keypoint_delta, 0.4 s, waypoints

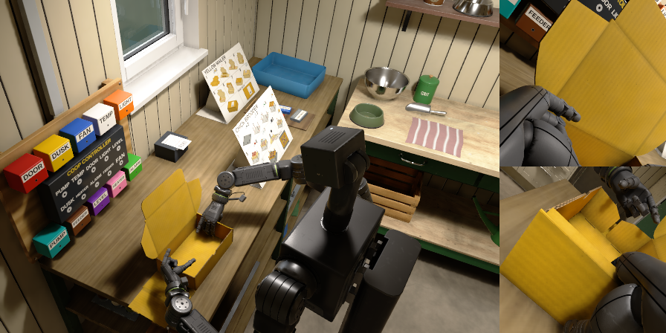R -63 1190 1037, -5 99 -11, -45 -12 -88, 8, tips 12 29 105, 18 50 105, 3 50 104, -12 49 103, -26 94 81. L -160 1101 847, 39 9 92, 92 0 -39, 56, tips 13 7 104, 12 -86 105, 5 -37 63, -8 -34 55, -18 -33 50. Base. Camera 1210, 4 64 77, 100 -6 0

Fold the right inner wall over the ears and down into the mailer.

R500502499497499495504501509t502508498i500495499m500497499r501497499l500500500 L501499500480501509519501493t547422468i509467479m498425535r494439541l489464534 B500500500
